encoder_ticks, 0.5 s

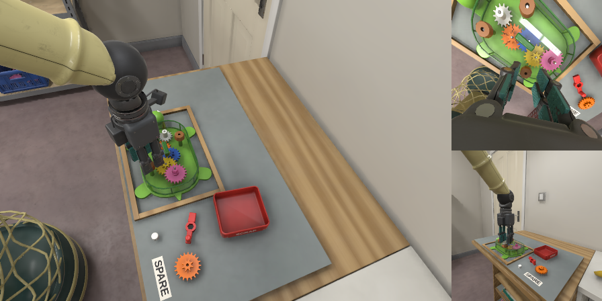R joints 156 2 4 108 -5 -48 172, 695 -202 104, 0 0 -100, 23 -97 0, 34. Torso joints 462. Camera 668 -559 594, 32 49 -81, 88 -48 6
3823,2071,2091,3279,1994,1505,4009,34,462

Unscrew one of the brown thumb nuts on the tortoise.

3822,2062,2087,3282,2010,1509,4008,34,461
